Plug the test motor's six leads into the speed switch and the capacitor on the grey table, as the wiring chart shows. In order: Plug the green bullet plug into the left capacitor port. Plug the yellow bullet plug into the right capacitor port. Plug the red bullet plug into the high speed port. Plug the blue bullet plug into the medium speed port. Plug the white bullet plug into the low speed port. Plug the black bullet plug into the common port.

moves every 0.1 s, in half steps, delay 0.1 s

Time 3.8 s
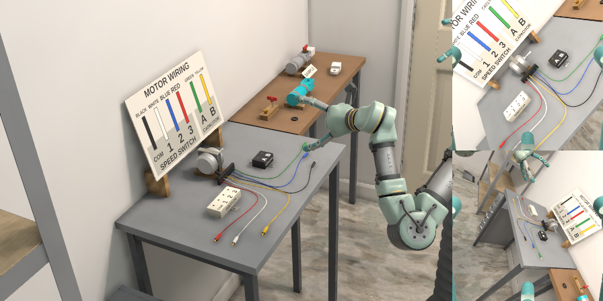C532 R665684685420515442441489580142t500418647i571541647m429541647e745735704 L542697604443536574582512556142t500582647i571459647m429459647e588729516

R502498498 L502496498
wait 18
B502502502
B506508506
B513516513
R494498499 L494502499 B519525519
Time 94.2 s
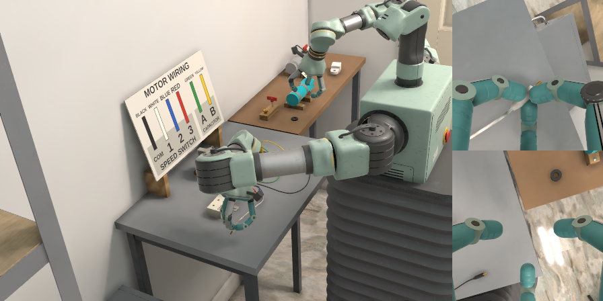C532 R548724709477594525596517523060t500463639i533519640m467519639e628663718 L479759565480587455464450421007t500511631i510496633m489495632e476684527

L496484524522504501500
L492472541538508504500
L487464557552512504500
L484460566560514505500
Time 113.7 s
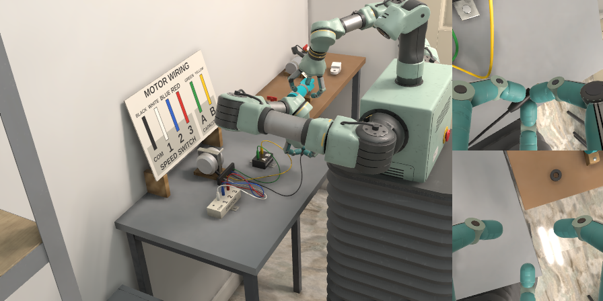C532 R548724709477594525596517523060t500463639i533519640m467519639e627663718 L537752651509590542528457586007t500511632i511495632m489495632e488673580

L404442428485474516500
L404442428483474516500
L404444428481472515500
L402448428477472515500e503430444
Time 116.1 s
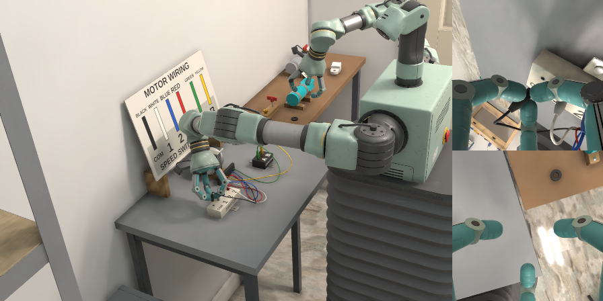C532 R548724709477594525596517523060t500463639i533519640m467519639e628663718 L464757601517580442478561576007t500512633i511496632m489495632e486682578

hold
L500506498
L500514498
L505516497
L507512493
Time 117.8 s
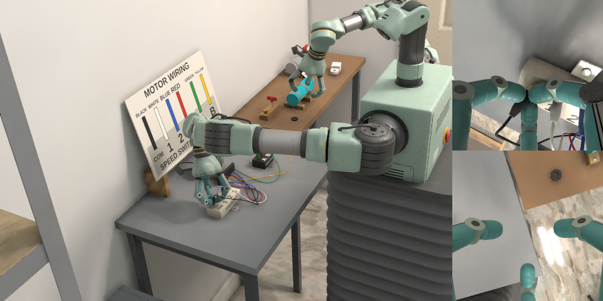C532 R548724709477594525596517523060t500463639i533519640m467519639e628663718 L464761601511592462474539588006t500510632i510495632m489496632e480681562

Lt500499499
L500500500512500504500
L500500500
hold
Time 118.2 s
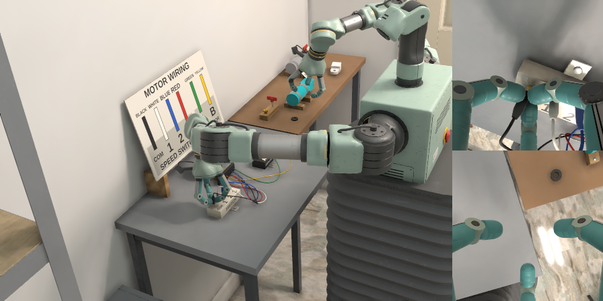C532 R548724709477594525596517523060t500463639i533519640m467519639e628663718 L464761602508596473473528592006t500509631i511495632m489495632e477681554

hold
hold
hold
L501502496t500499499i495502497m506502497
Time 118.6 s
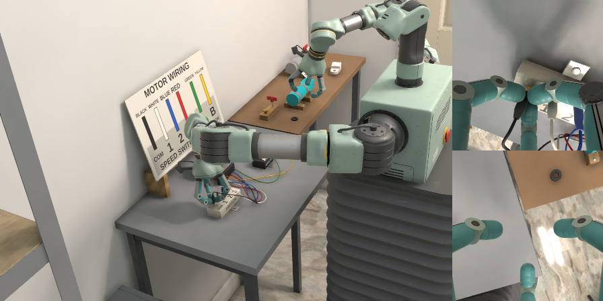C532 R548724709477594525596517523060t500463639i533519640m467519639e628663718 L464761602508596473473528592006t500509631i511495632m489495632e477681553

L501504496t500498498i493503495m508503495
L501508496
L500510498
L500510498i493503496
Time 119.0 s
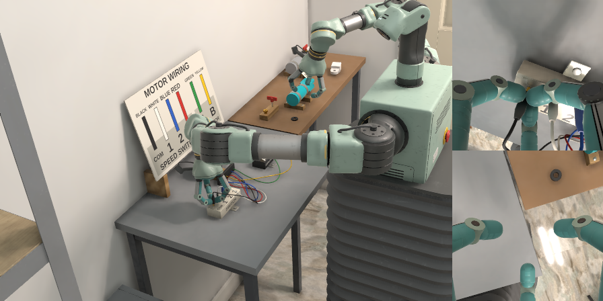C532 R548724709477594525596517523060t500463639i533519640m467519639e628663718 L464761602508596473473528592005t500507629i511495631m489496632e477681553

L500510498
hold
hold
hold
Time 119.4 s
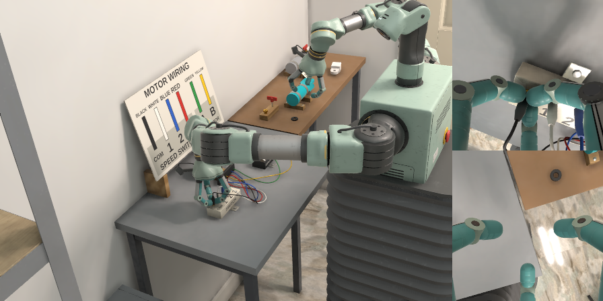C532 R548724709477594525596517523060t500463639i533519640m467519639e628663718 L464762602508596473473528592005t500508629i511495631m489496631e477682554

L501502496i494502497m506502497
L501498496502500500500i498501499m502501499
L501496496512500502500t500501500i501500500m499500500
L501492494521500505500t500502500i502499500m498499500
L501490494527500508500t500503500m498498500
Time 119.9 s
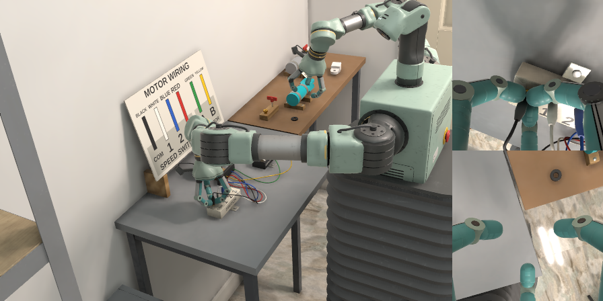C532 R548724709477594525596517523060t500463639i533519640m467519639e628663718 L464762602507596475473526593005t500508629i511495631m488496632e477682552

L501488492531500509500
L503488494531500509500
L503488494529500509500t500502501m500499500
L503490496521500507500t500504502i501499501m500499501
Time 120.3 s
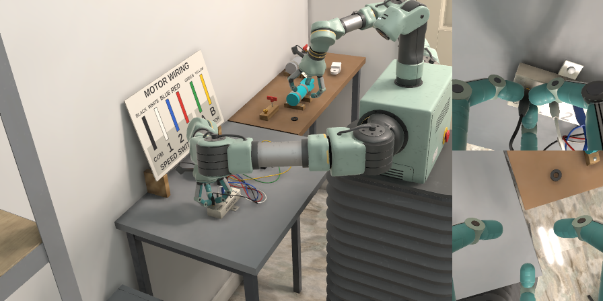C532 R548724709477594525596517523060t500463639i533519640m467519639e628663718 L464761602503600491472510596010t500510629i512494631m486494632e476683541

Lt500504503m500499501
Li501498501m500499501
Lt500497502i497501501m504501501
Li496502500m505502500
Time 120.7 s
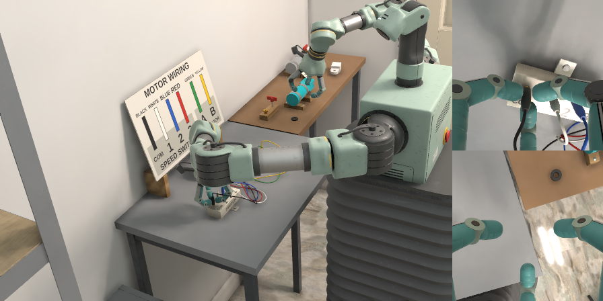C532 R548724709477594525596517523060t500463639i533519640m467519639e628663718 L464760602500600500472500596014t500514632i513493632m486493632e476684534

Lt500495500i496502500m505502500
Lt500495500i499500500m501500500
Lt500495499m500500499
Lt500493495i489506493m511506492
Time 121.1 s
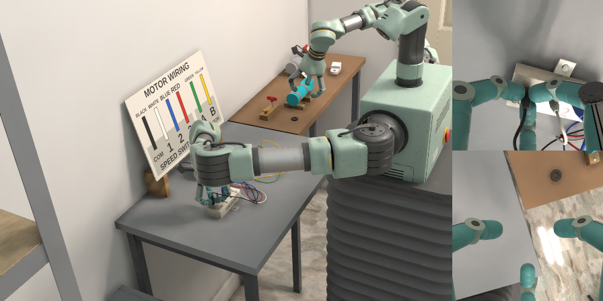C532 R548724709477594525596517523060t500463639i533519640m467519639e628663718 L464760602500600500472500596007t500510633i511494633m489494634e476684534

Lt500487489i480511483m521512483
Lt500482484i475515475m526515474
hold
Li475514475
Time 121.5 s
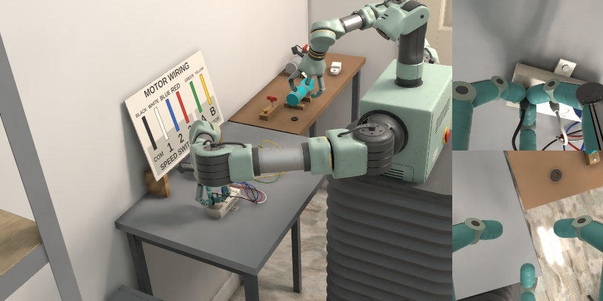C532 R548724709477594525596517523060t500463639i533519640m467519639e628663718 L464760602500600500472500596004t500507633i510495633m490495633e476684534

hold
L502504498
L502510498
L502516498
L502524498
L500528498
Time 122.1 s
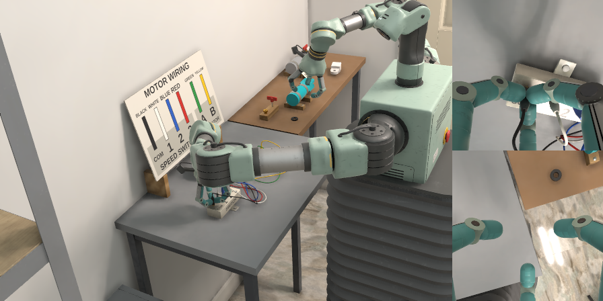C532 R548724709477594525596517523060t500463639i533519640m467519639e628663718 L464761602499600500472500596004t500507632i510494633m490495633e476684534

L501530496
L501524496
hold
hold
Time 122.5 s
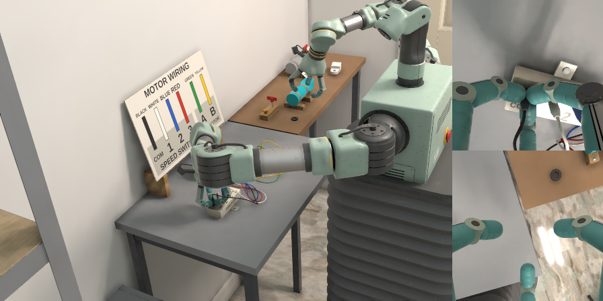C532 R548724709477594525596517523060t500463639i533519640m467519639e628663718 L464762602499600501472499596004t500507632i510494632m490495633e476685535

hold
L503518496
L503514496
L503508496
L503502496
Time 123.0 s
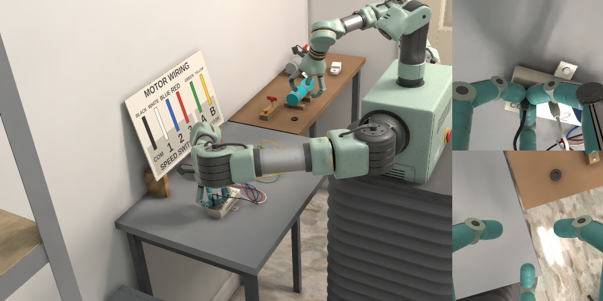C532 R548724709477594525596517523060t500463639i533519640m467519639e627663718 L464762602499600500472500596004t500507632i510494632m490495633e476685535

L503498496
L503496496
L503494496
hold
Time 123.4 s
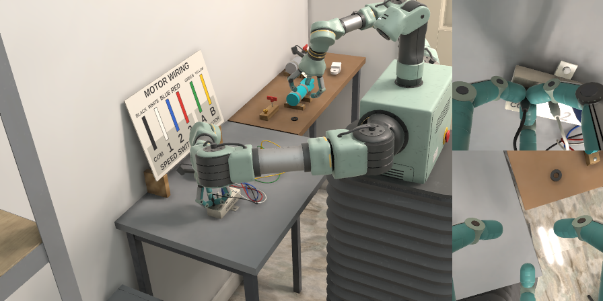C532 R548724709477594525596517523060t500463639i533519640m467519639e628663718 L464762602500600500472500596004t500507632i510494633m490495633e476685535

hold
hold
hold
L503494496
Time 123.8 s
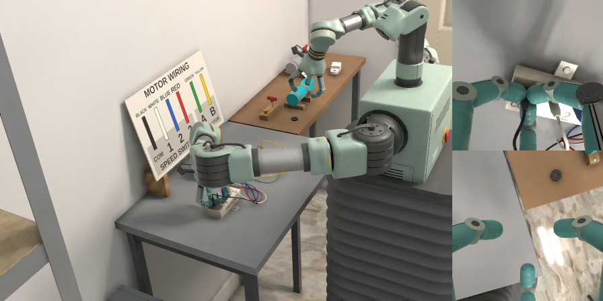C532 R548724709477594525596517523060t500463639i533519640m467519639e628663718 L464762602500600500472500596004t500507633i510495633m490495633e476685535

L503492496
hold
hold
L502494498t500484486i477513478m524513477
L502496498t500496493i489506489m512506489
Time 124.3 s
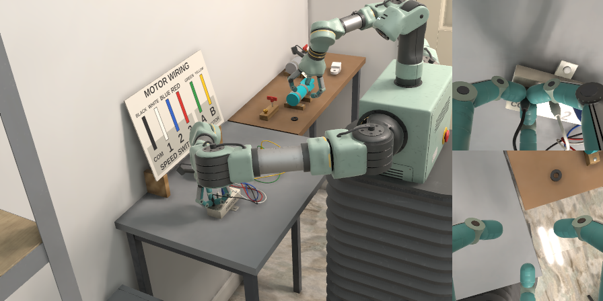C532 R548724709477594525596517523060t500463639i533519640m467519639e628663718 L464762602500600500472500596004t500508633i510495633m490495633e476685534

Lt500510499i504497497m496497497
Lt500515501i510493499m490493499
L502496498t500516503i512492501m489492501
Lt500508501i509495502
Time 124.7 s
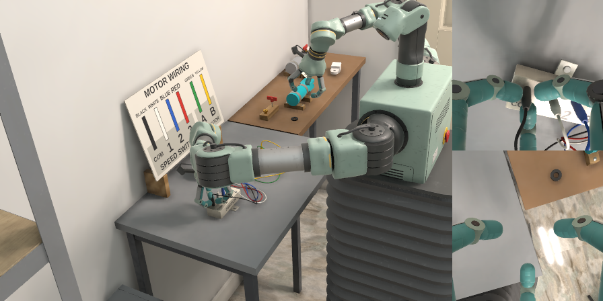C532 R548724709477594525596517523060t500463639i533519640m467519639e628663718 L464761602500600500472500596020t500519633i515491631m484491631e476685534

Lt500502499i503498501m497498501
Lt500499499
Li499500500m501500500
Lt500499500
L500500498
hold
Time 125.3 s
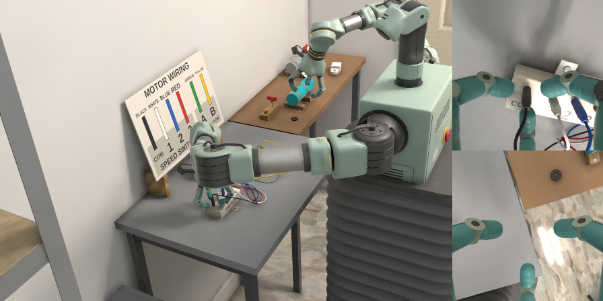C532 R548724709477594525596517523060t500463639i533519640m467519639e628663718 L464762602500600500472500596031t500523633i520488633m480488633e476685534

hold
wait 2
L500486502
L499474508
L495460519
